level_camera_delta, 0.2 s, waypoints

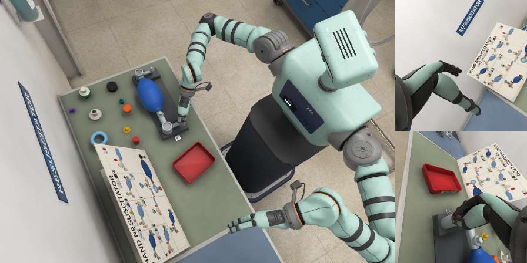R 31 1067 505, -3 100 -3, -30 -3 -95, 3, tips 13 32 104, 20 45 105, 6 49 105. L 199 791 61, -36 91 -21, 91 39 12, 81, tips 13 10 103, 20 -89 104, 6 -89 105. Base. Camera 1156, 8 92 38, 100 -8 0

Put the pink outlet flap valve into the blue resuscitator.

R500500500500501500497t500507498i499496499m500495498 L500500500500500500500t500500500i500500500
